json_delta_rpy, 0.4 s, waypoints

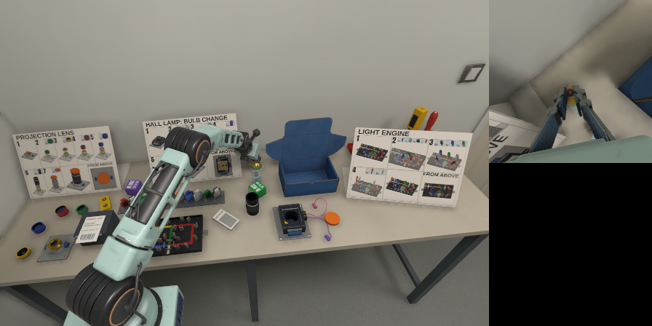R 725 -374 61, 50 -26 -82, -47 -88 -1, 17. Base. Camera -202 -294 896, 73 -2 -68, -8 -100 -5

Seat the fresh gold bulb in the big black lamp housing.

{"arm": {"position": {"x": -24.3, "y": 10.3, "z": 81.2}, "rotation": {"roll": 1.2, "pitch": 0.6, "yaw": -2.4}, "grip": 0.00}, "base": {"forward": 0.0, "left": -0.1, "turn_left": 0.0}}
